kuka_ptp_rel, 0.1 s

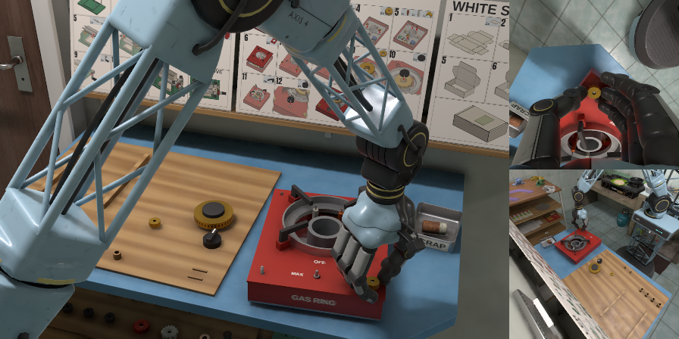R joints 38 32 9 109 -7 40 -159, 594 -327 88, -1 0 -100, -70 72 1, 22, tips 0 -24 176, 30 19 178, 0 22 178, -30 19 178. Torso joints 473. Camera -262 -446 857, 78 31 -55, 37 -93 0

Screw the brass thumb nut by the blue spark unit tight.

PTP_REL {A1 -2.08, A2 -0.03, A3 -2.73, A4 -0.07, A5 2.40, A6 -0.07, A7 8.43}
GRIP(5.4)
SET_thumb({thumb_x 0.0, thumb_y 4.5, thumb_z -1.9})
SET_index({index_x 0.0, index_y -2.4, index_z -1.0})
SET_middle({middle_x 0.0, middle_y -1.4, middle_z -1.2})
SET_ring({ring_x 0.0, ring_y -2.4, ring_z -1.0})
